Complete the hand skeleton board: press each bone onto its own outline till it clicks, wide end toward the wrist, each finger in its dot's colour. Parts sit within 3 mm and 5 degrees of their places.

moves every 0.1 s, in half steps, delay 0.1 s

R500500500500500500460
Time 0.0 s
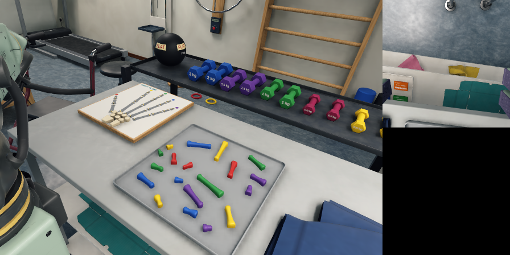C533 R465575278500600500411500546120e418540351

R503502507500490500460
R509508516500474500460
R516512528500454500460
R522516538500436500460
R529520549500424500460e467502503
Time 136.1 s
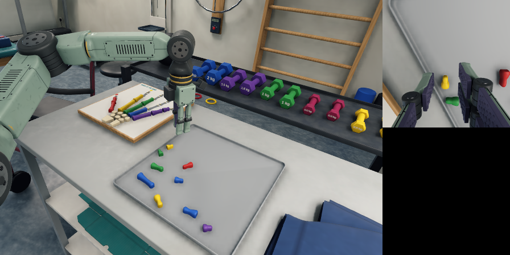C533 R496607410500600501548501412030e405555412

R539500363498512501500
R537500364497510499500
R535500369497510499500
R537500364498512501500
R537500368498512501500e585496476
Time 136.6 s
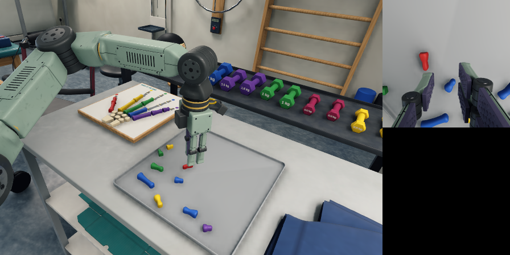C533 R506607375500600500539500408030e420551409

R537500368497512499500e595516474
R534504373497512499500e594526472
R531508386500512500500e588516466
R524518406500510500500
R515530437499508498500
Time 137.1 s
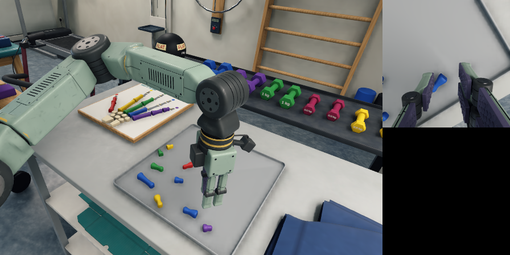C533 R515608343500600501528501404030e444553402

R509536468497506499500
R504528490
R503516497500502500500
R500506500500502500500
hold
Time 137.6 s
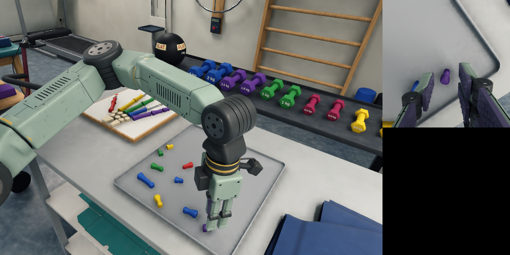C533 R517614337500600500525500403030e451555399

hold
R500500500
R500506500
R502520499500504500500
R502532499500506500500
R502534499
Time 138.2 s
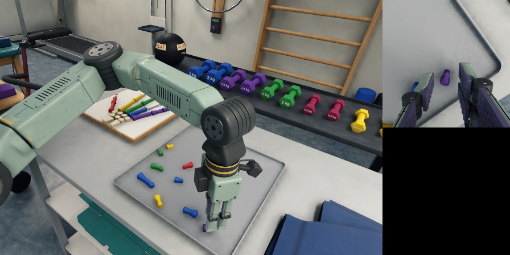C533 R517616337500600500523500403030e451556399

R500530500
R500520500
R500510500
hold
R500502500
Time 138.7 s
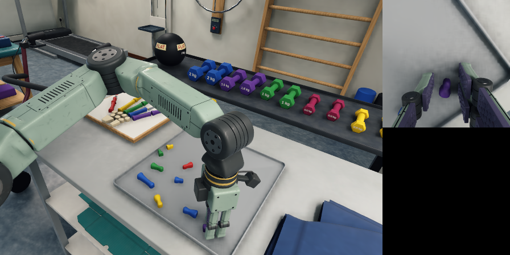C533 R517622337500600500522500402030e452559399

R500500500500500500470
hold
hold
hold
hold
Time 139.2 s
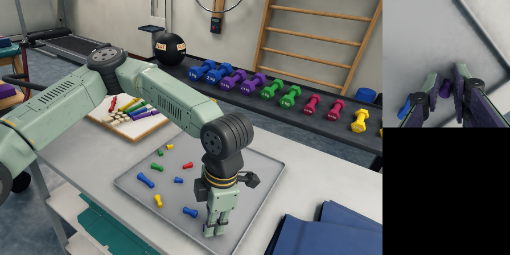C533 R517622337500600500522500402013e452559399

hold
hold
hold
hold
R500492500
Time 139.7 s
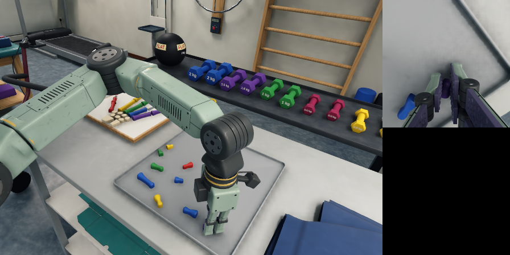C533 R517622337500600500522500402009e452559399

R500480500
R500466500
R500458500
R500462500
R500472500
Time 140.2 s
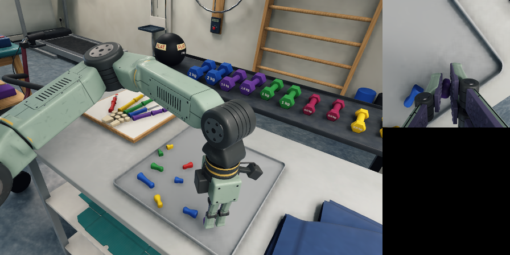C533 R517615337500600500522500402009e451556399

R500486500
hold
R500500500
hold
R500498500
R499486507500498500500
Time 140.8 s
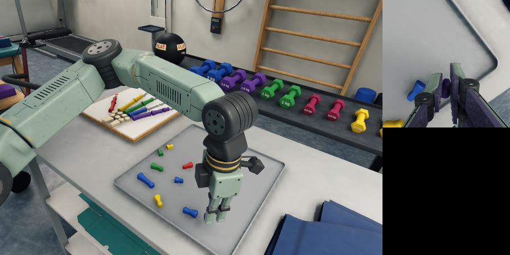C533 R517613337500600500522500402009e451554398

R496470521500496500500
R489468548499492498500
R484480576500488500500
R478492604500486500500
R476498620500486500500e425516539
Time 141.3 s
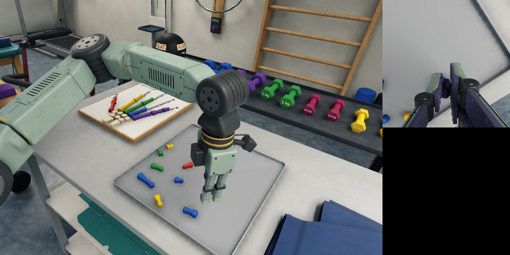C533 R514607349500600500528500404009e444553402

R475500627500486500500
R474500625501486502500
R475500627503484501500
R473500628503484501500
R473500628500486500500
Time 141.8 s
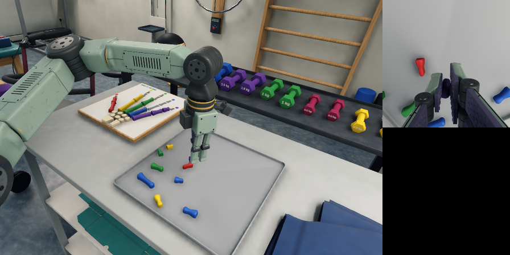C533 R508607381500600500541499409009e424556410

R474500630500486500500
R475500629502486499500
R475500627503486501500
R474500630503486501500
R474500630503486501500
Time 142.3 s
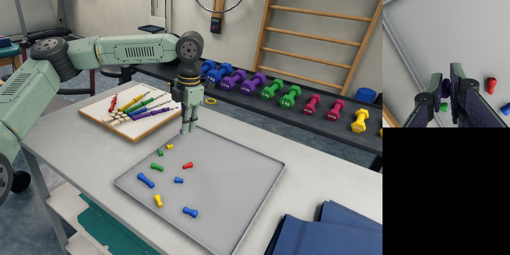C533 R500607415500600499552499415009e412559413

R474500630502486499500
R474500625502486499500
R474500630502486499500
R475502629502486499500
R478504619503484501500
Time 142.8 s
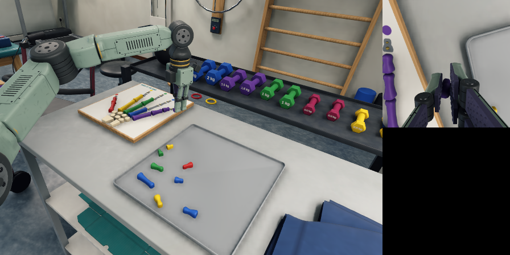C533 R493607448500600499562499422009e410561414

R480506603503486501500
R486516575504488500500
R492528549504490498500
R500530526502492499500
R502520510
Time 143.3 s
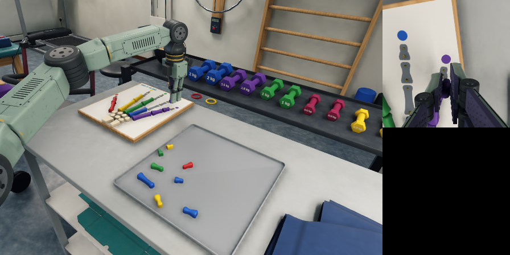C533 R488611469500600499571499429009e418564413

R503508501
hold
hold
R499508498
R499516498
R500522500
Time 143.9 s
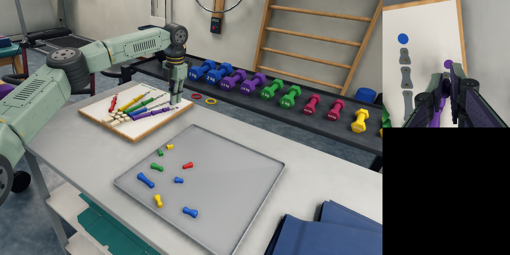C533 R489613470500600500571500430009e419565414

R500518500
R500516500
R500510500
R500508500
R500506500
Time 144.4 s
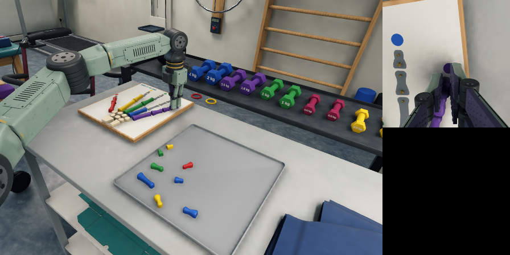C533 R489618470500600500571500430009e418567414

R500506500
R500504500
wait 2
R500512500
R500520500
R500526500
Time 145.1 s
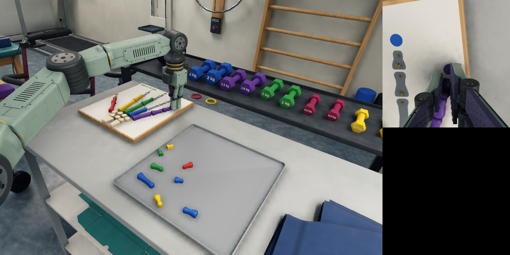C533 R489618470500600500571500430009e418568414

R500530500
R500532500
R500530500
R500520500
R499510498
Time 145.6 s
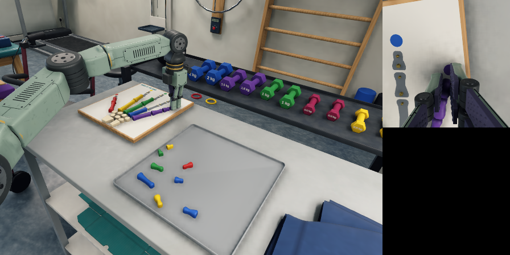C533 R489619470500600500571500430009e418568414

R499508498
hold
hold
R500500500500500500500
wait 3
R500500500500500500510
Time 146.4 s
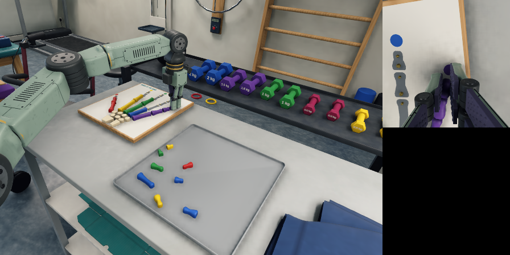C533 R489619470500600500572500430009e418568414

R500500500500500500505
hold
hold
hold
R500496500
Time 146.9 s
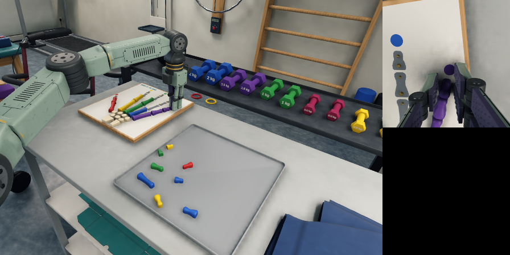C533 R488619470500600500572500430019e417568414

R500488500
R499474498
R500464489500498500516
R500464468500492500500
R497470441498484501500
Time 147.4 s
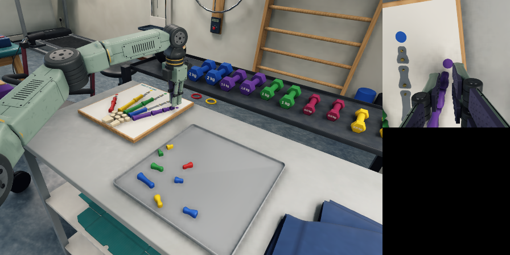C533 R489613468500600500572500431016e417565414

R497478415498476501500
R497482393500472500500
R495486383500470500500
R495490383497468499500
R495494383496468500500
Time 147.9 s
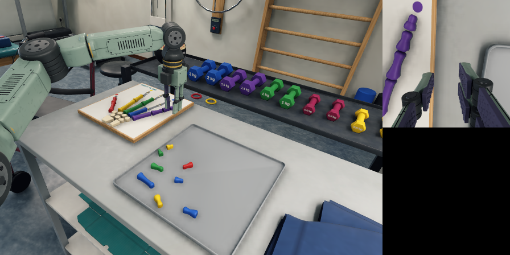C533 R488608444500600501586500449030e404560414

R497496382496470502500
R497496382498470501500
R496498380498468501500
R496498385497468499500
R495500383497470499500
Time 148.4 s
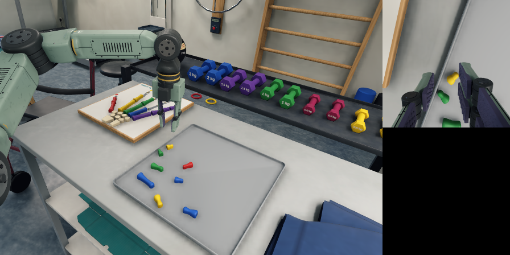C533 R487607413500600501597500474030e397554411

R496502385498470501500e506494498
R497504382496470502500e518516508
R497506382497468499500e523506503
R497508382497468499500e529498501
R496510385498470501500e543508504
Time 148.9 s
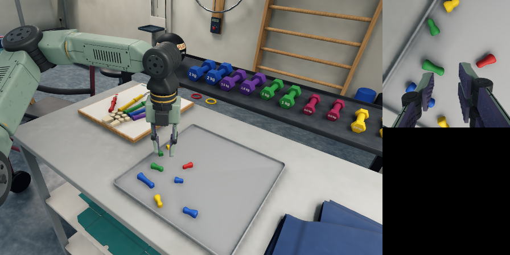C533 R486608384501600501600499502030e399552411

R498514386498470501500e551504503
R498518401498470501500
R498518416497472499500
R497518436497476499500
R500518457498482501500
